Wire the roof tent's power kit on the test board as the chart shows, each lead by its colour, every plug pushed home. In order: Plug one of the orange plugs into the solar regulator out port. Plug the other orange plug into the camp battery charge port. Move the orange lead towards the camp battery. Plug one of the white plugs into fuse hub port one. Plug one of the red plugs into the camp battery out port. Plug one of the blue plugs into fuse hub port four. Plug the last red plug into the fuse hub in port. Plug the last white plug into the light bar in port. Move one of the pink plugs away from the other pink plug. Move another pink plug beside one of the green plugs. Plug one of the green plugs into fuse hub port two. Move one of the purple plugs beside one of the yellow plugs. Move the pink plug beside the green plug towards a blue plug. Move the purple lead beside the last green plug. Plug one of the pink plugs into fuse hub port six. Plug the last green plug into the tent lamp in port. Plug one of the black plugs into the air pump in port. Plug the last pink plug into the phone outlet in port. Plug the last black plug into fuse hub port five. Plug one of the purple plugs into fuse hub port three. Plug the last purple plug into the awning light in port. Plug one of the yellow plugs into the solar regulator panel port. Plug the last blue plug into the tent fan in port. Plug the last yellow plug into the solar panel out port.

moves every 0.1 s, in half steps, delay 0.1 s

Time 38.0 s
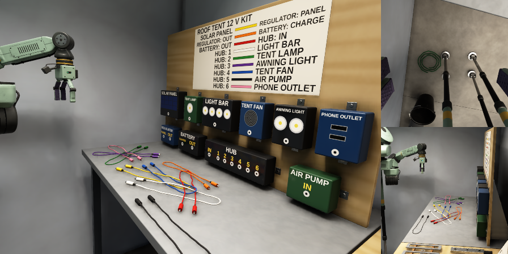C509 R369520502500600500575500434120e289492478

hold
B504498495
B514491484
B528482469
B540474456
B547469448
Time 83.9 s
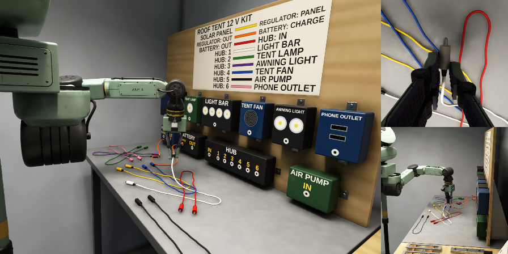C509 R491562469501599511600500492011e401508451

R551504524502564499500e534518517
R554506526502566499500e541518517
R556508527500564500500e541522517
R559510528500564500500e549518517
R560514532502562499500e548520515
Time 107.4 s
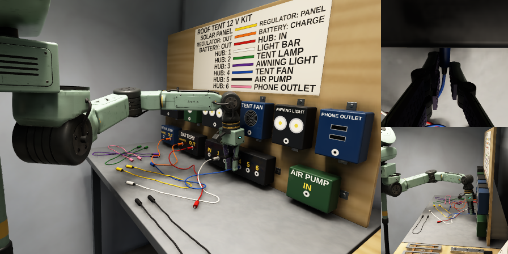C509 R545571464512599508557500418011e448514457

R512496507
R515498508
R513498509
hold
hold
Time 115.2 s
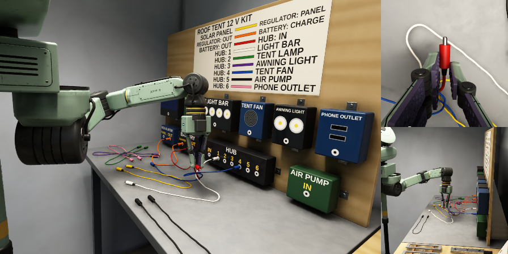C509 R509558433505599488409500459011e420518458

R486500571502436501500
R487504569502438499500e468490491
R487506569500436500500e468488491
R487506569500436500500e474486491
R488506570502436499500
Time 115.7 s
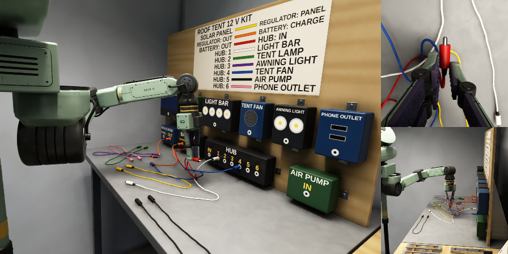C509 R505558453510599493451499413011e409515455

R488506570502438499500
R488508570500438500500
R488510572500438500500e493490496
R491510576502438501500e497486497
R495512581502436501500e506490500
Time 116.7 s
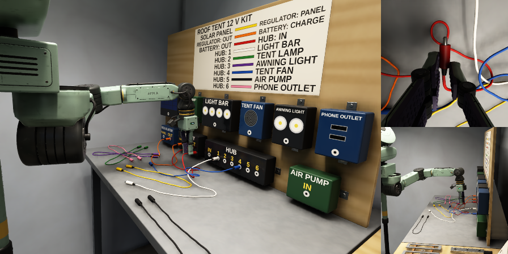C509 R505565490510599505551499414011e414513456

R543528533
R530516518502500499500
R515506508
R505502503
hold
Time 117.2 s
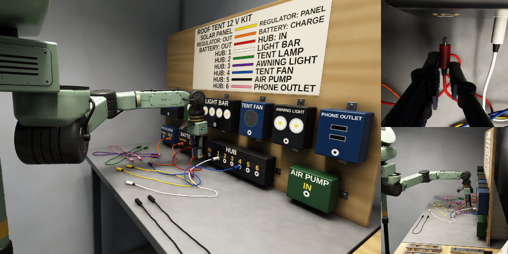C509 R514571499510599507558500418011e425517458

hold
hold
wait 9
R507500504
R514498511
R516500512
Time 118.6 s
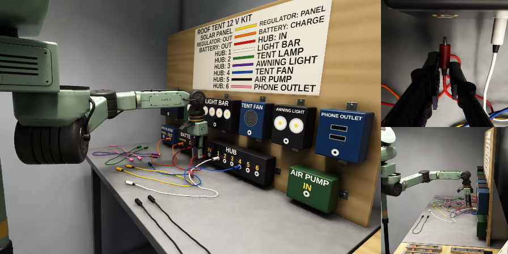C509 R514571499510599507557500418011e425517458

R516500512
R514500511
R513500509e519492501
R511500507502500499500
R512498507503500497500
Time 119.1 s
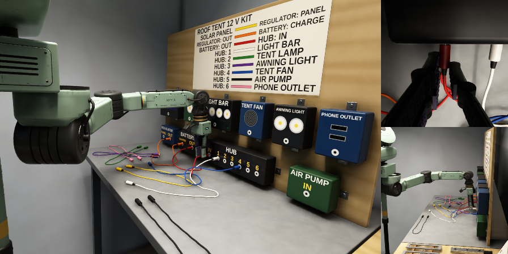C509 R518571502510599506557500418011e431516459

R515500508
R515500510505500494500
R515498508
R515498508504500493500
hold
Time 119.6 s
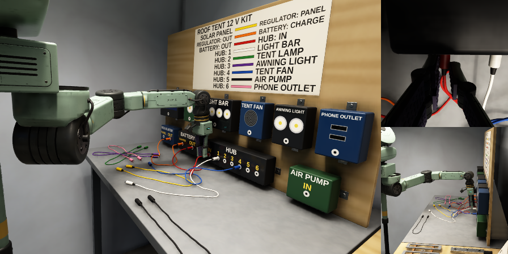C509 R520571503511599508558500418011e432517459

hold
R505500503501500498500
R500500500500500500512
hold
hold
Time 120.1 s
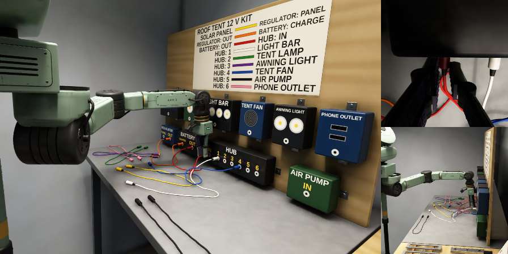C509 R520571503511599508558500418017e432517459

R498500499
R498498499
R492486494501500498500
R479472485503500497530
R450464467501492498500
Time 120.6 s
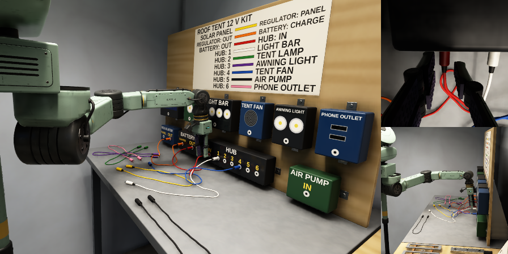C509 R518568501513599509558500418024e428516458

R426468449500482500500e416470485
R420478440498462501500
R424490441498446501500
R433500445498438501500
R438504447496434501500e448476478
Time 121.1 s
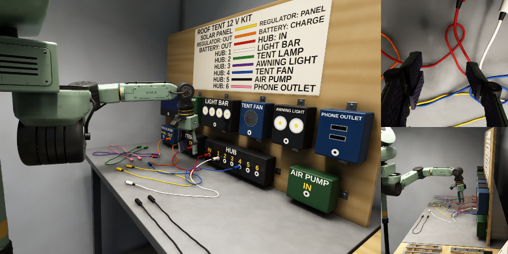C509 R501563489510599513579500439053e411511455

R443504448496432501500e456472478
R446506451497434503500e463476480
R450508452496434501500e467480481
R450508452496432501500e465480479
R450508452498432501500e468478478
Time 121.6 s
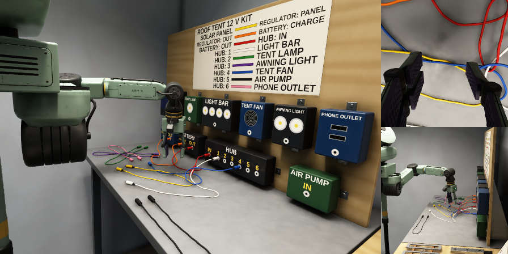C509 R486565475501599515600500499053e397504448

R450508452498434501500
R450508450498434501500
R450508450496432501500
R450508450498434501500e465480473
R447510449498434501500e464484471
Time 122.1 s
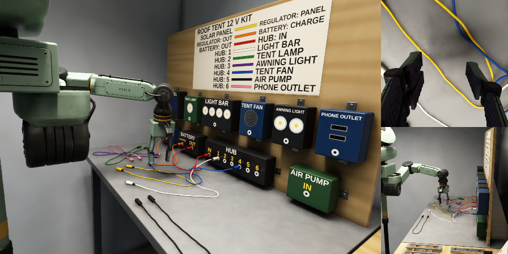C509 R473567462493599511583500556053e388500442

R444510446498436499500e455514474
R443510442498438499500e450524473
R446508445498446499500e452510466
R452508452498456501500
R464506465498474501500
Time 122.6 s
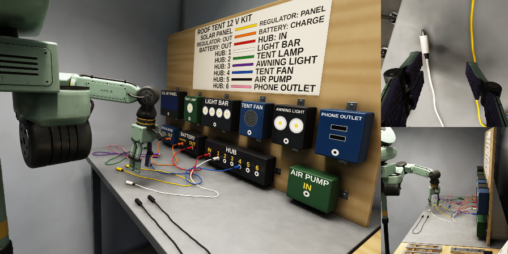C509 R459569448489599506546500589053e376501433

R477504478498490501500
R488502489
hold
hold
R500500500
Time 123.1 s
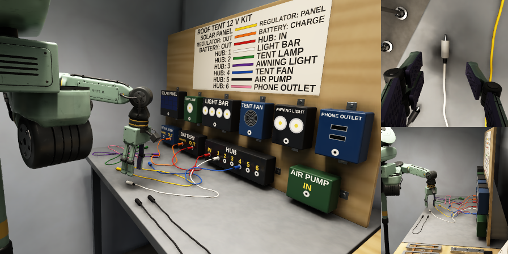C509 R456570445489599505542500591053e373501430

R500502500500500500470
R500512500
R500524500
R498536501500502500500
R500544500500504500500
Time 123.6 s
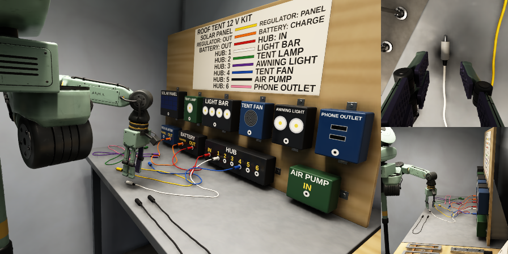C509 R456574445489599505542500591031e373504431

R500544500
R500534500
R500522500
R500514500500500500476
hold
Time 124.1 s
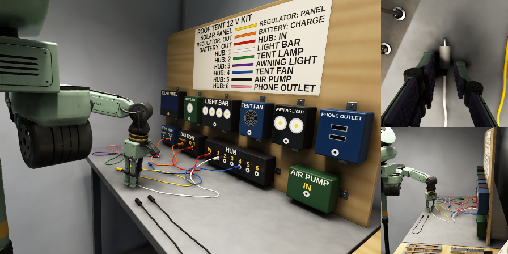C509 R456582445489599505543500590023e374507433

hold
hold
R501502502
hold
hold
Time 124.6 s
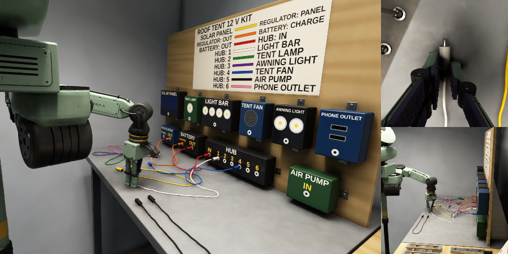C509 R456583445489599504543501590012e374508433

hold
hold
hold
R500502500502500499512
R500500500
hold
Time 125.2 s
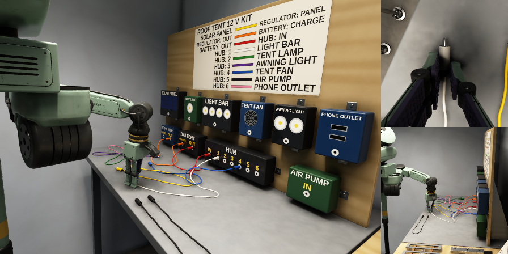C509 R456582445489599505543500590016e373508433

hold
hold
hold
hold
hold
R500502500500496500500
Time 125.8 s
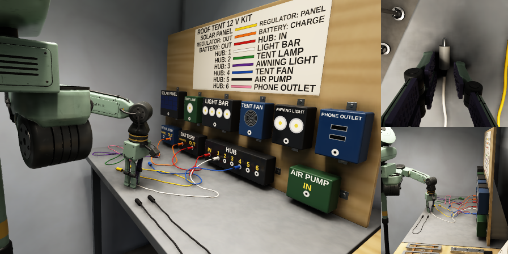C509 R456582445489599505543500590023e373508433

R501502502500490500500
R502502501500488500500
R502502501501488502476e506492505
hold
R502504501500496500500
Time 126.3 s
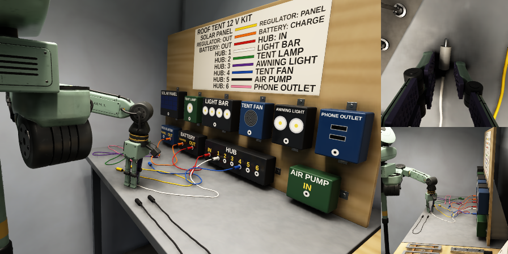C509 R456582445488599504536500593022e374507433

hold
hold
hold
hold
hold
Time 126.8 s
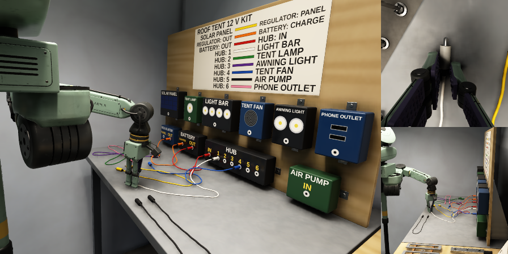C509 R456583445488599504535501594011e374507434

hold
hold
R501484502
R501462502502504499500
R501434502500520500500
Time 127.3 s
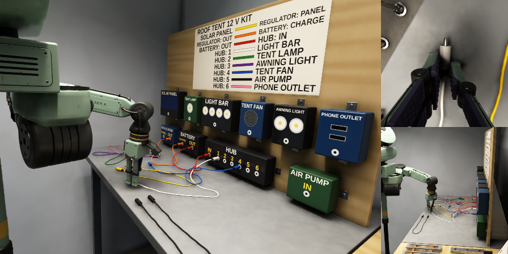C509 R456579446489599504536500593011e374506433

R502414501500538500500
R508404506500550500500e500468485
R514406512500558500500
R525418522499560502500
R534428530499562502500
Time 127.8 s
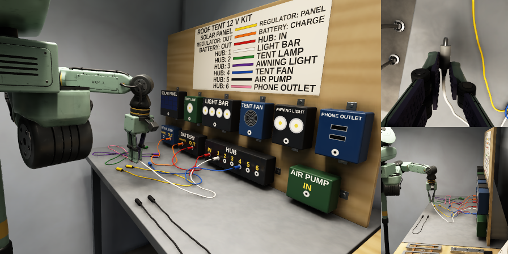C509 R458558447491599509567499574011e373500430

R544438535498564501500
R549448540500564500500e542502536
R555462544500564500500e547502538
R560470547502564499500
R560478549502564499500
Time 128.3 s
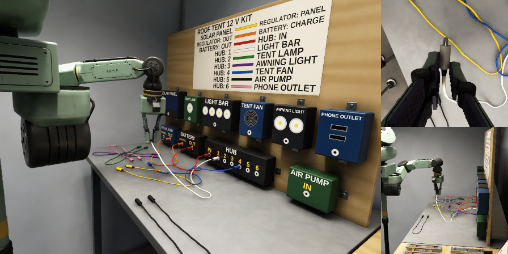C509 R472544458497599511598501521011e385500440

R560480549502564499500
R560482549500564500500
R562482548500564500500e553510530
R563482550502564499500e554504526
R563482550501562498500e550480514
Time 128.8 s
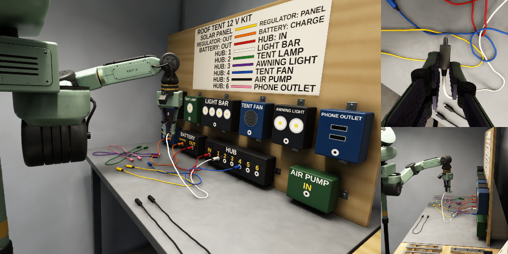C509 R488539471503599511593501464011e400504449

R566482553501560498500e556478514
R571482556502560499500e568492519
R578484560502560499500e582504524
R581488561502554499500e590506521
R577494556501534498500e586504516
